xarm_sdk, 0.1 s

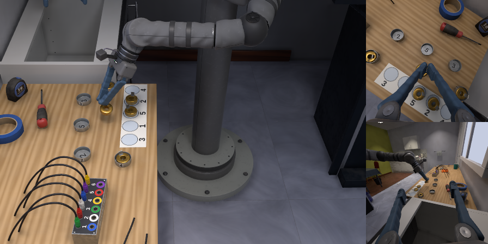R 471 -379 224, 55 83 -7, 84 -54 10, 124. L 693 -24 81, 46 -25 -85, -48 -88 0, 1. Camera 1475 759 983, -63 -39 -67, -55 83 4
right.set_servo_cartesian([470.7, -378.8, 223.6, 124.7, -82.9, 112.2])
right.set_gripper_position(850)
left.set_servo_cartesian([693.3, -23.6, 81.1, 179.9, -31.5, -28.7])
left.set_gripper_position(5)

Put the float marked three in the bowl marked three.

right.set_servo_cartesian([470.6, -379.0, 223.6, 124.5, -82.9, 112.4])
left.set_servo_cartesian([676.6, -91.5, 81.2, 180.0, -31.8, -28.7])
left.set_gripper_position(0)
